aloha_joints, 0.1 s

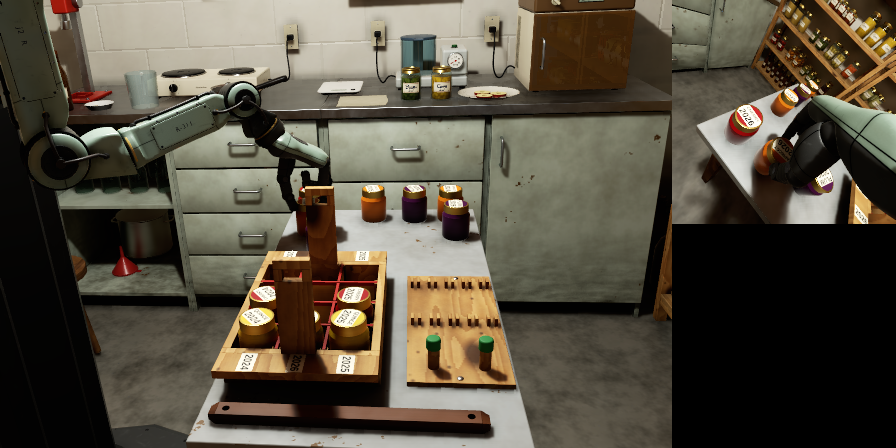R joints -56 -5 109 -11 -68 18, 360 377 72, 1 0 -100, 78 62 0, 26, tips 19 24 149, 20 86 150, 8 53 79, -13 50 71. Torso joints 749. Base. Camera 952 -715 531, -40 83 -38, 91 42 -5
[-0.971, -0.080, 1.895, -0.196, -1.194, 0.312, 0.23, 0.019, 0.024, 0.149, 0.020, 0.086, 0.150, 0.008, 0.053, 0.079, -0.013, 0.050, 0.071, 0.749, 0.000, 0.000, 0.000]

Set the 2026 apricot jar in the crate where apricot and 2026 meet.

[-0.971, -0.075, 1.933, -0.192, -1.235, 0.303, 0.10, 0.021, 0.040, 0.146, 0.022, 0.070, 0.147, 0.008, 0.054, 0.076, -0.013, 0.051, 0.068, 0.749, 0.000, 0.000, 0.000]
